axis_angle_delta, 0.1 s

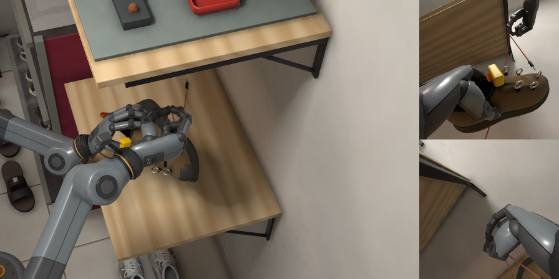R 624 -186 465, 50 87 -1, 87 -50 -1, 0, tips 18 37 107, 24 49 109, 6 45 63, -14 43 56. L 605 -40 195, 94 -31 -11, -17 -18 -97, 58, tips 17 -9 124, 27 -82 125, 6 -86 125, -16 -88 121. Camera 324 -1005 1558, 25 53 -81, 93 -36 5

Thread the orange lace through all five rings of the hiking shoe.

right position: -0.1 0.0 0.0; thumb: 0.1 0.8 -0.4; index: 0.0 -0.8 -0.6; middle: 0.0 0.0 0.0; ring: 0.0 -0.1 0.0
left position: -0.1 0.0 0.1; rotation: -0.64 -0.77 -0.02 0.4; gripper: 4.3; thumb: 0.6 -5.0 -1.6; index: 0.0 2.8 -0.6; middle: 0.0 1.5 -0.2; ring: -0.6 0.7 0.0
